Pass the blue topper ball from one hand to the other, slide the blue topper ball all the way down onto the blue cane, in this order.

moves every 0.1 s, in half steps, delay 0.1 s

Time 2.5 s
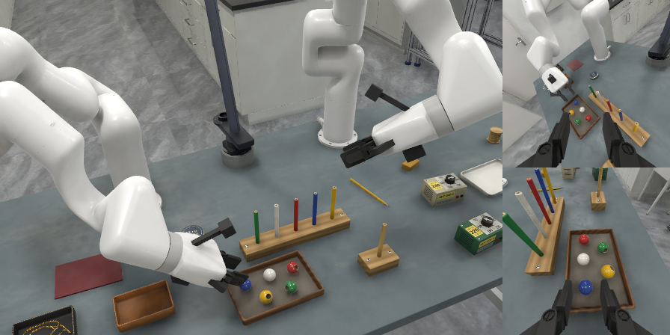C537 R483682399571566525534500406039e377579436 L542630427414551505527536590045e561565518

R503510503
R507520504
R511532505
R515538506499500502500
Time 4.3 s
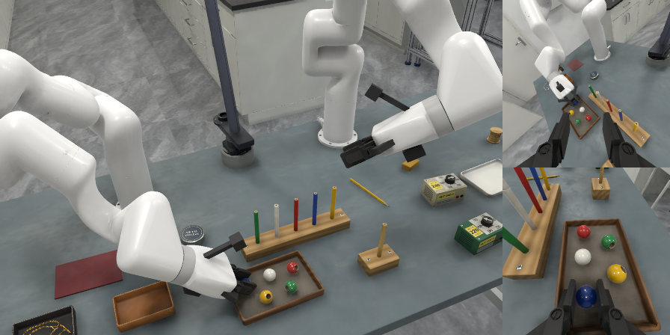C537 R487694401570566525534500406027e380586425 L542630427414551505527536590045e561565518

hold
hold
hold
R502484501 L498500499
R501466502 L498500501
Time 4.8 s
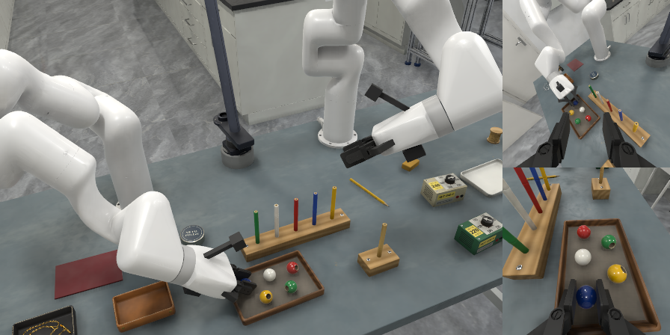C537 R487693401570566525534500406026e380585425 L542630427414551505527536590045e561565518

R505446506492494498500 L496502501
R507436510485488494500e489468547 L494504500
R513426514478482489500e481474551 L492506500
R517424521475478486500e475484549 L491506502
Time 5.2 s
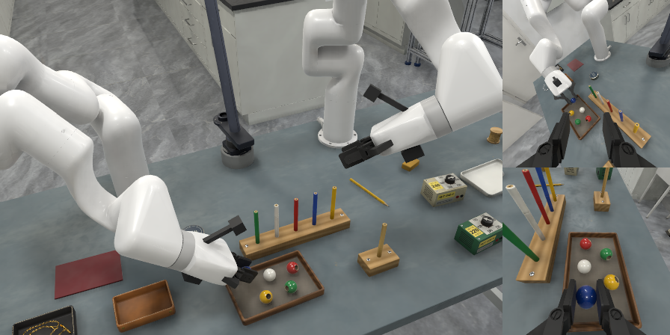C537 R489681403571566524540491409028e378579434 L541630427414551505527536590045e561565518

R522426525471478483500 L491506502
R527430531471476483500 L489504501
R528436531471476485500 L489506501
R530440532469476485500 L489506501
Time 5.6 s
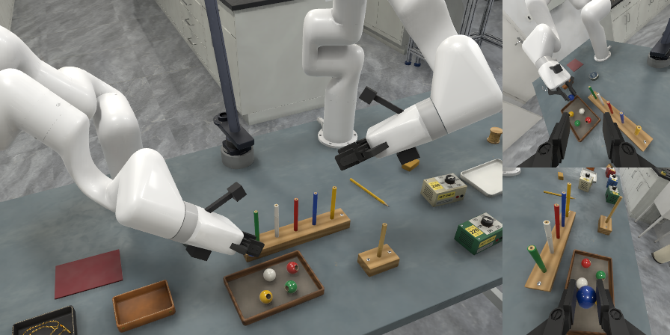C537 R493667408574564522551469420027e372579441 L539631427414551505527536590045e561565519

R531446536469476485500 L489508501
R532448534470476483500 L487506500
R533452537471476483500 L487508500
R532458534471476485500 L487508502
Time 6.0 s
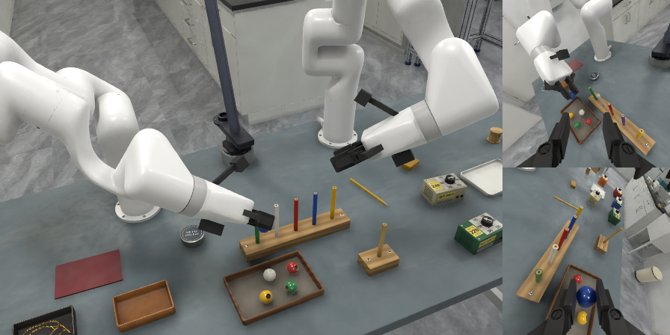C537 R499657415577560522558449437027e368581442 L537633427414551505526536590045e560565519

R532462534471476485500 L485508502
R530464534469478485500 L485508502
R530468532469478485500 L485508500
R530470532471476485500 L485510502
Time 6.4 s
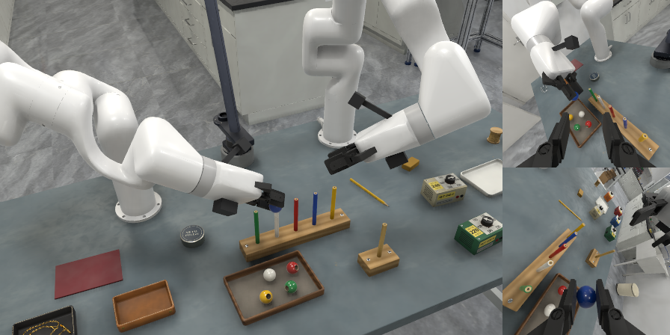C537 R504651421579558522561434455027e367583441 L534634428414551505527536590045e560565519

R529472529471476485500 L485508500
R525474528471478485500 L483510501
R523478528469478485500 L483510501
R524480526470476483500 L482510503
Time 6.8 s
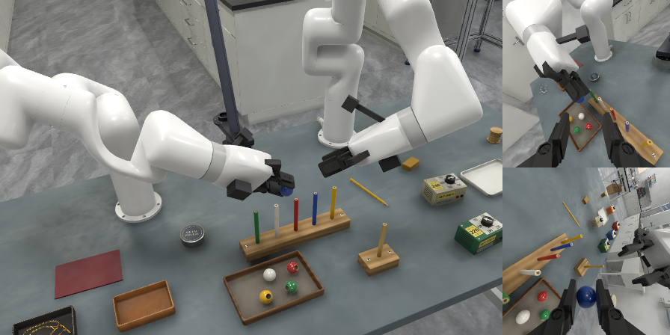C537 R510645427581554523558420483027e368585437 L531636428414551505527535590045e559565520

R521484523471476485500 L483510501
R518488518471478485500 L485508502
R511490512475482486500 L489508501
R508494509480484490500 L491504502
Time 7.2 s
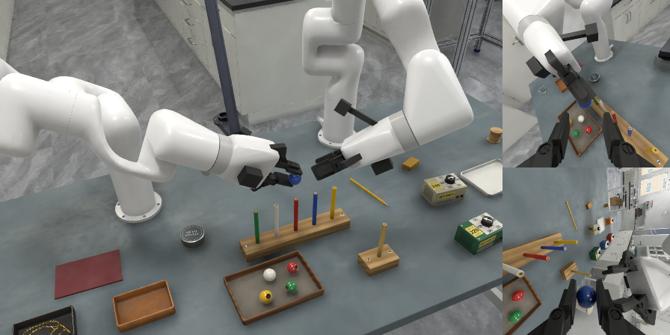C537 R514643431583551525551414507027e369588432 L528638428414551505527535590045e559564520

R503496505489490495500
hold
hold
R500500500
hold
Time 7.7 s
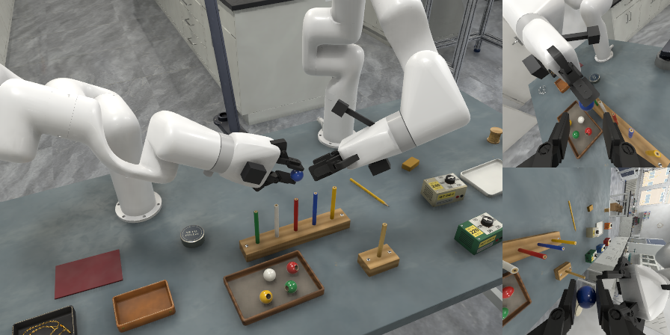C537 R514642432583550526548413514027e369589431 L527638428414551505527536590045e559564520

L494508498501500504500
L482518499501500511500
L468528501500500515500
L457528504499500516500
L462522503500498513500
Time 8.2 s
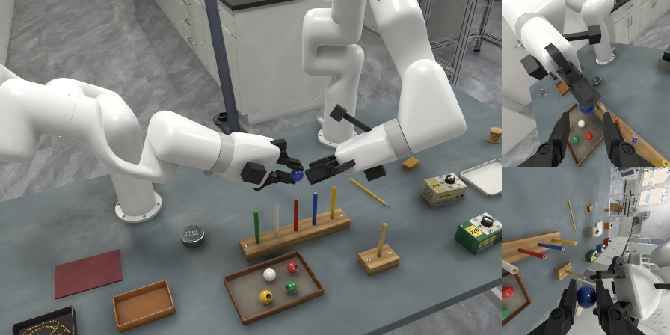C537 R514642432583550526548413513027e369589431 L523642428411545506524537590045e558566517

L472514502
L488506499
hold
hold
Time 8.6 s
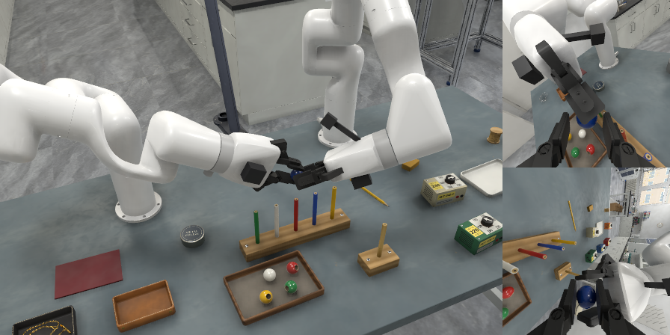C537 R514642432583550526548413513027e369589431 L519644429409541505522538590045e557566516

hold
L500500500500500500472
hold
hold
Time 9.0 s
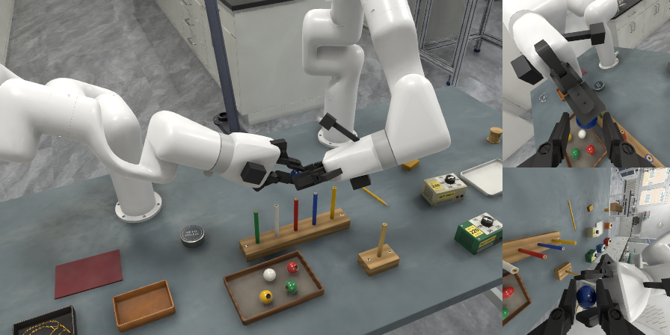C537 R514642432583550526548413513027e369589431 L519644429409541505522538590040e557566516

hold
hold
hold
hold
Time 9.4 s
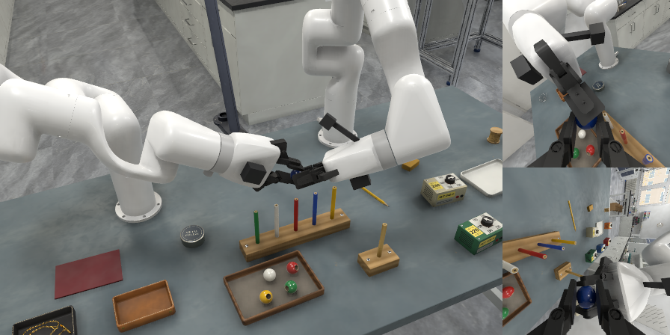C537 R514642431583550526548413513027e369589431 L519644429409541505522538590026e557566516

hold
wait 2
R502500501500500500517
hold
hold
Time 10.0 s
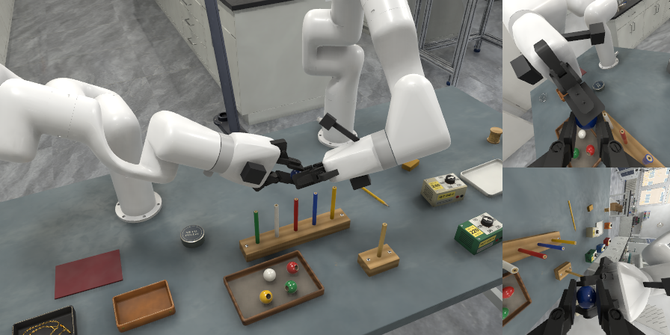C537 R514642432583550526548413513028e369589431 L519644429409541505522538590026e557566516

hold
hold
hold
R492496498
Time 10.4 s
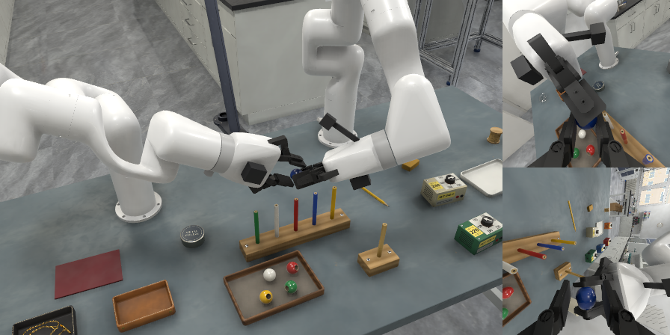C537 R515642432583550526548413513044e369589431 L519644429409541505522538590026e557566516

R479488494
R462478487 L501500502502496501500
R449470483 L505500506506488500500
R439462480e436528569 L507502510513478500500
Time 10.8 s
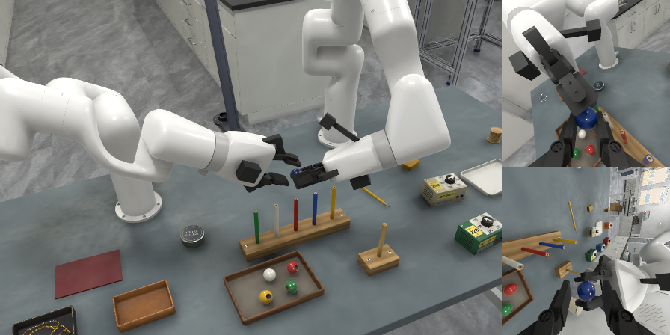C537 R510639430583550526548413513044e361591438 L519644429409541504520537591026e557566517

R433458480 L511502514517470499500
R433458480 L511504518519466499500
R437462480 L513504518520464497500
R447468482 L513506520521464498500
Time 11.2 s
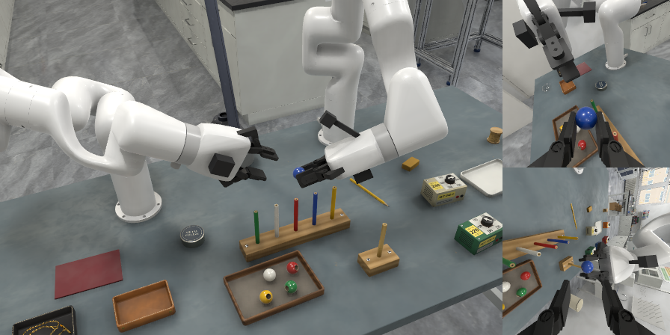C537 R497632426583550525548413513044e350598451 L521645432409541491502526596026e559562527

R458474486 L513506518521462498500
R473482492 L513506518521462498500
R487492496 L511506518521464498500
L511506520521464498500
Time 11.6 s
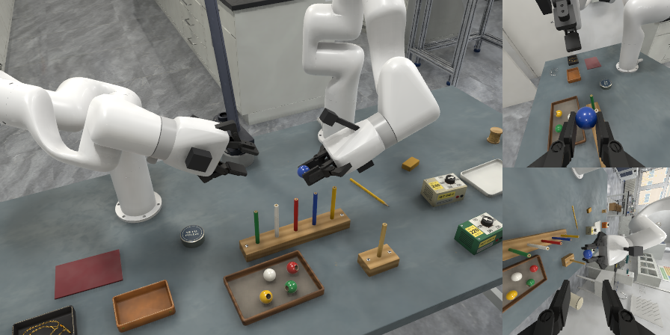C537 R490627424583550525548413513044e347602457 L523646435413544477481514597026e561560536

L509508519521464498500
L511510518521462498500
L510510515521462498500
L510510515520464497500
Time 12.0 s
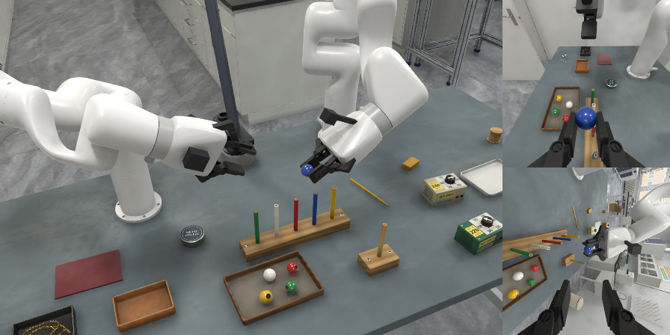C537 R490627424583550526548413513044e347602457 L525648439422550462455499589026e563559550

L508510515520464497500e516504546
L508512515521464498500
L506514514521462498500
L506514514521462498500
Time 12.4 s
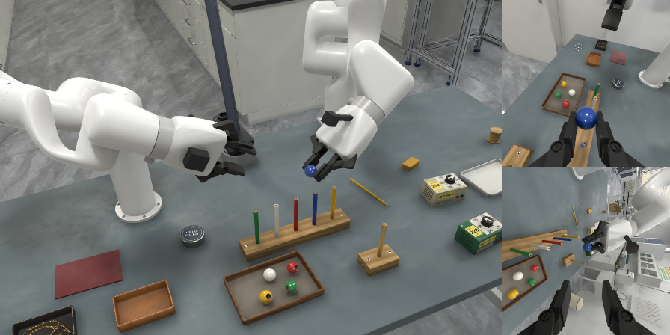C537 R490627424583550526548413513044e347602457 L527650442433557452435487575026e565560558

L504514514521462498500
L505514512521464500500
L502514509520464497500
L504516509521464498500
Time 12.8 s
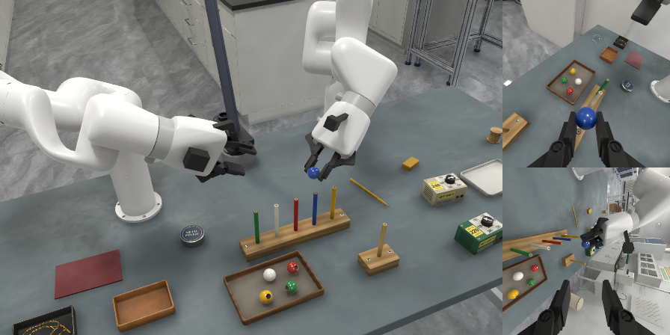C537 R490627424583550526548413513044e347602457 L528653444447565445419478554026e565560562

L500516506521464498500
L502518507521462498500
L500518506520462497500
L501516504520464497500
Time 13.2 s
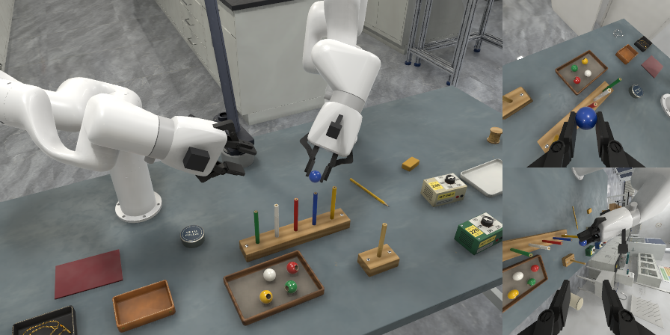C537 R490627424583550526548413513044e347602457 L528656445459572444409474532026e563560561

L499518504521464500500
L498516501521464500500
L497516503521462500500
L499516504519466499500
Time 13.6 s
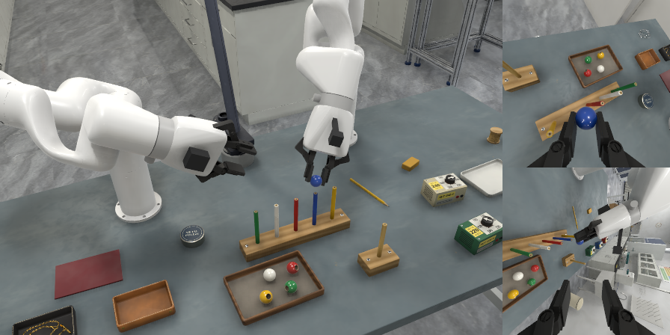C537 R490627424583550526548413513044e347602457 L528659446475581447404472502026e555560561

L499516504516470501500
L500514500511480499500
L498510499506490500500
L500506500
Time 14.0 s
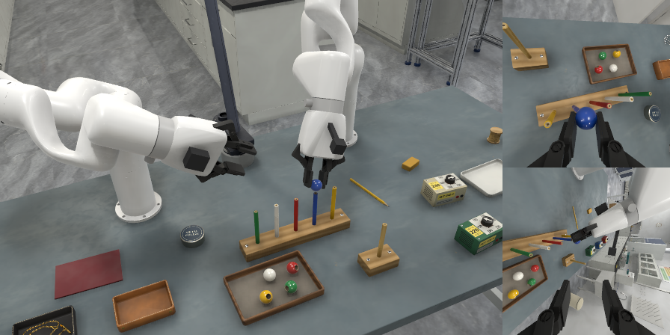C537 R490627424583550526548413513044e347602457 L528662446484586452405473484026e550560561

hold
hold
L500502500
L498506499
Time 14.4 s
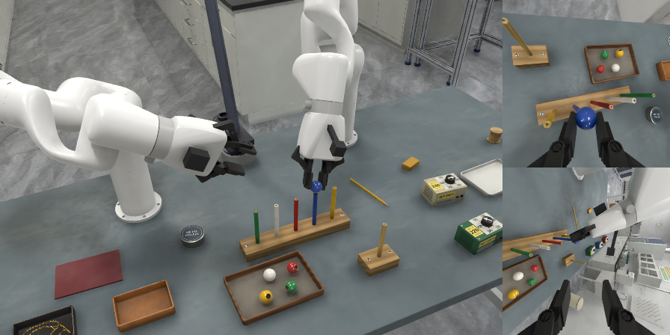C537 R490627424583550526548413513044e347602457 L528663446485586452405473482026e549560560

L498510499
L500512500
L500512500
L500512500
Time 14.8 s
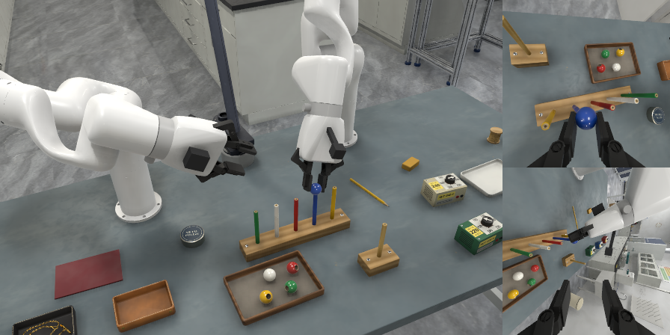C537 R490627424583550526548413513044e347602457 L528665446485587452405473482026e550560558

L500510500
L500510500
L500512500
L500512500
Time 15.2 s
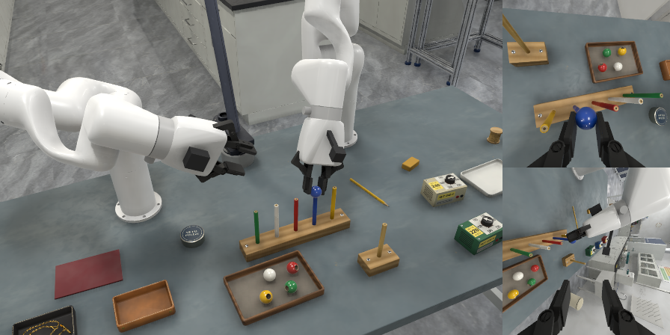C537 R490627424583550526548413513044e347602457 L528667446484586452405473482026e551560555

L500512500
L500510500
L500508500
L500500500
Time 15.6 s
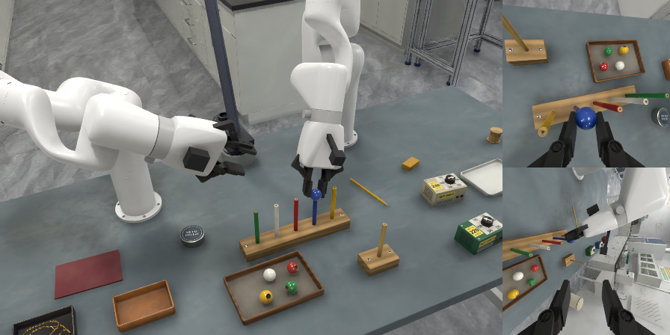C537 R490627424583550526548413513044e347602457 L528669446484586452405473482026e551559553

hold
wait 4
L500500500500500500518
hold
hold
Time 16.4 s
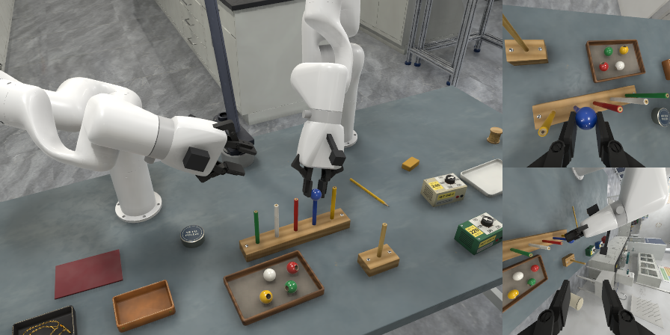C537 R490627424583550526548413513044e347602457 L528669446485586452405473482026e551559553

hold
hold
hold
hold
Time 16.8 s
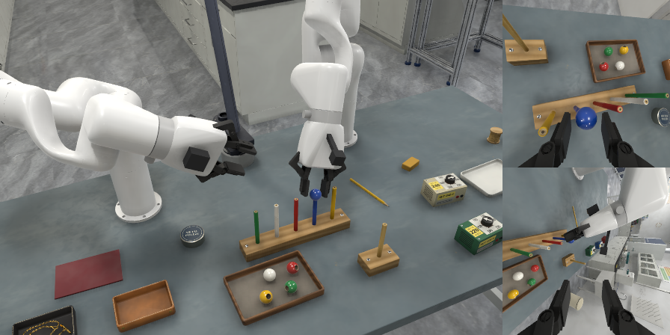C537 R490627424583550526548413513044e347602457 L528669446485586452405473482044e551559553

L501490504
L504474509
L509454513
L511440518
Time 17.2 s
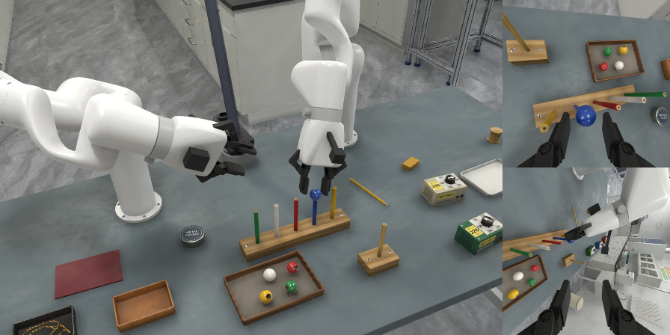C537 R490627424583550526548413513044e347602457 L528666447484586452405473482044e550560560

L511426518
L509416519
L510416515
L509422513
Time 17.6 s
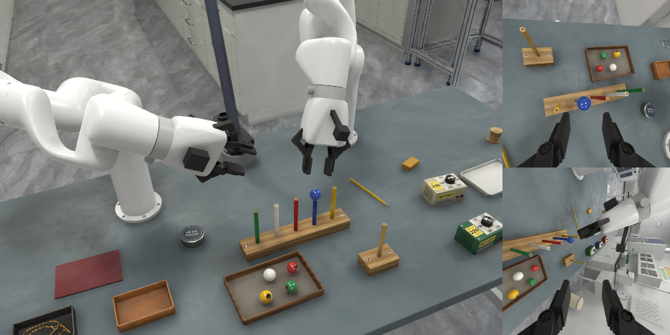C537 R490627424583550526548413513044e347602457 L530652451485586452405473482044e547566578

L505436510
L503450505
L503468503
hold
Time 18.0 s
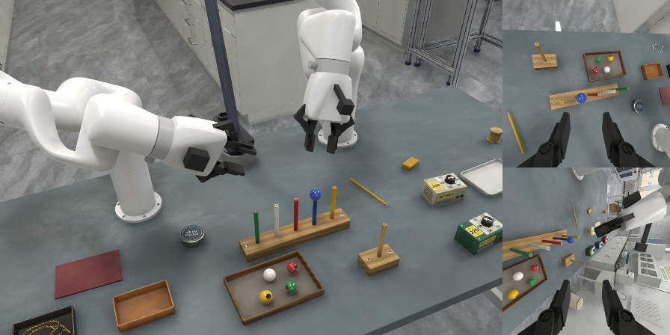C537 R490627424583550526548413513044e347602457 L531640453485586452405473482044e545570585

hold
hold
hold
hold
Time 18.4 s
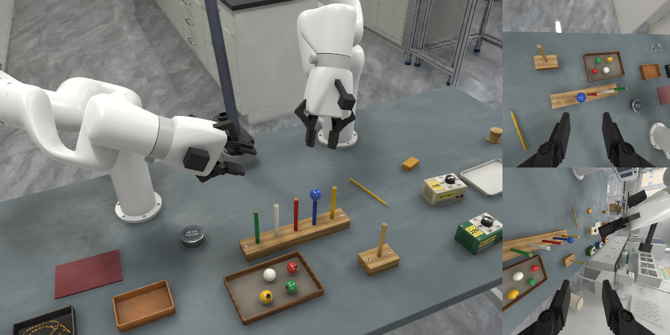C537 R490627424583550526548413513044e347602457 L532639453485586452405473482044e545570585

hold
hold
hold
hold
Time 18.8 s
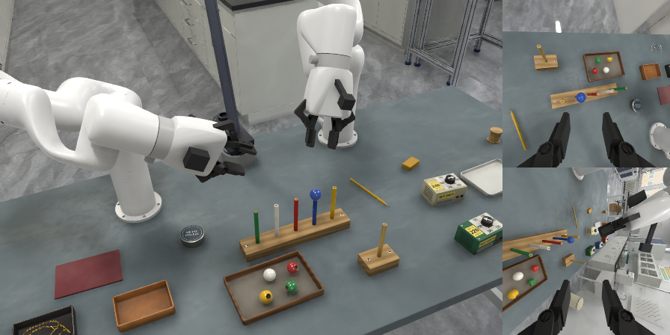C537 R490627424583550526548413513044e347602457 L531639453485586452405473482044e545570585

hold
